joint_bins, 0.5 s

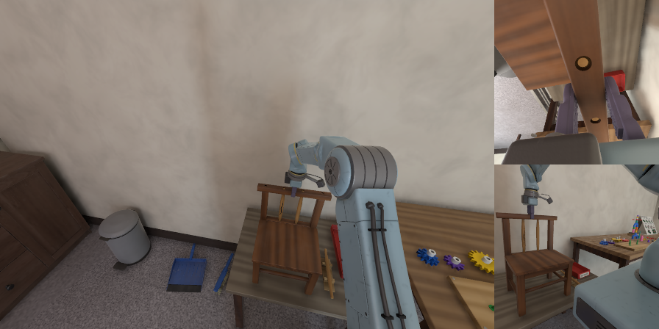R joints -11 42 4 79 -22 69 -94, 641 135 940, 0 0 -100, 100 0 0, 28. Torso joints 482. Camera 27 202 1488, 81 17 -57, 20 -98 0

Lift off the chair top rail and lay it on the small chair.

128 125 128 125 126 134 126 0 128
